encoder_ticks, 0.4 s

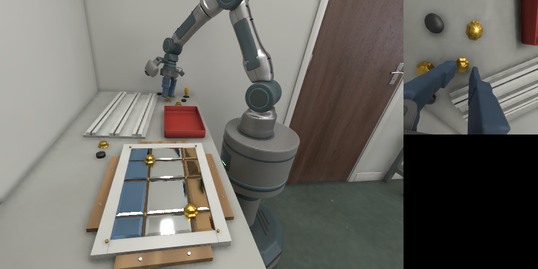R joints 42 24 108 18 49 -15, 444 -297 37, 15 18 -97, 61 76 23, 31. Torso joints 44. Base. Camera 440 808 405, -17 -86 -48, -99 15 8
2527,2325,3278,2248,2609,1879,31,44,0,0,2048

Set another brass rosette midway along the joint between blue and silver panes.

2529,2330,3311,2263,2548,1961,31,44,0,0,2048
